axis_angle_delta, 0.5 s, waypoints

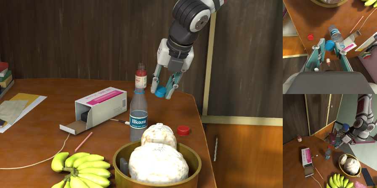R 514 -454 192, -6 -40 -91, 77 -60 21, 29. Camera 1300 305 632, -63 -67 -39, -74 68 2

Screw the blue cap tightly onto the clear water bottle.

position: 3.1 -2.6 2.9; rotation: -0.03 0.68 0.74 22.3; gripper: 2.0
